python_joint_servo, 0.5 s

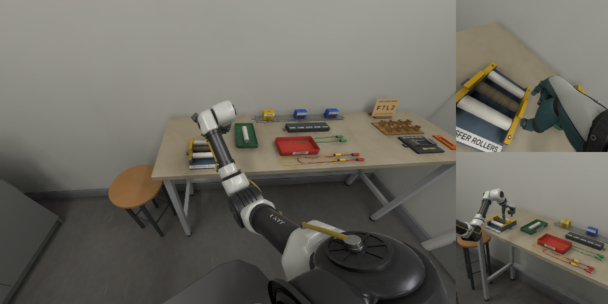R joints 42 6 82 -9 -88 20, 621 -318 943, 0 0 -100, 91 -42 -1, 39, tips 15 10 125, 15 84 125, 6 43 74, -10 40 66, -22 39 60. Torso joints 336. Base. Head -30 42. Camera 86 -45 1440, 61 -37 -70, -50 -87 2
arm.servo_j([0.738, 0.109, 1.435, -0.149, -1.532, 0.353])
arm.gripper.move(0.039)
arm.move_thumb(0.015, 0.010, 0.125)
arm.move_index(0.015, 0.084, 0.125)
arm.move_middle(0.006, 0.043, 0.074)
arm.move_ring(-0.010, 0.040, 0.066)
arm.move_little(-0.022, 0.039, 0.060)
torso.move(0.336)
base.move(0.000, 0.000, 0.000)
head.move(-0.522, 0.734)

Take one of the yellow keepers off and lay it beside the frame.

arm.servo_j([0.707, 0.110, 1.414, -0.149, -1.482, 0.364])
arm.move_thumb(0.015, 0.009, 0.125)
arm.move_little(-0.021, 0.039, 0.060)
